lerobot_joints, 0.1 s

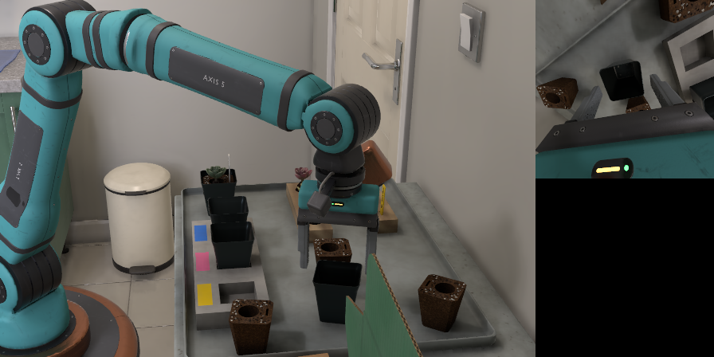R joints 43 18 81 0 81 -113, 634 -533 99, 0 0 -100, -94 33 0, 85. Camera 395 -1440 651, 14 90 -41, 99 -15 -1
{"j1.pos": 42.9, "j2.pos": 18.5, "j3.pos": 80.7, "j4.pos": -0.2, "j5.pos": 80.7, "j6.pos": -113.3, "grip.pos": 77}

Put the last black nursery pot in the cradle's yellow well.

{"j1.pos": 42.8, "j2.pos": 18.5, "j3.pos": 80.7, "j4.pos": -0.2, "j5.pos": 80.9, "j6.pos": -112.9, "grip.pos": 77}
